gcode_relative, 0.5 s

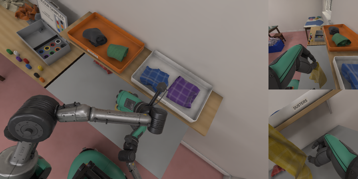R 531 35 199, 57 72 -41, 79 -62 1, 16, tips 15 25 124, 15 68 125, 6 43 74, -10 40 66, -22 39 59. L 532 108 399, 47 26 -85, 33 -94 -10, 0, tips 15 -40 123, 16 -55 124, 7 -45 63, -10 -43 56, -22 -42 51. Base. Camera 322 3 978, 38 15 -91, 58 -81 11

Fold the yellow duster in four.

T1 G91 G1 X12.3 Y16.8 Z-13.6 A0.0 B0.0 C0.0 S15.9
